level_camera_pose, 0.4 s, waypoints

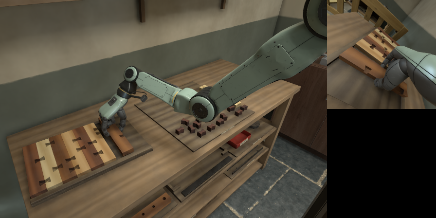R -222 601 718, -4 100 -1, -82 -3 -57, 27, tips 20 25 149, 20 88 150, 8 54 76, -13 51 67. Base. Camera 649, 0 56 83, 100 0 0
R445650430496600499418497443027t500500500i500500500m500500500r500500500 B500500500

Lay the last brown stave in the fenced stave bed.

R445651429497600498417496444011t502523495i503478495m500499501r500499500
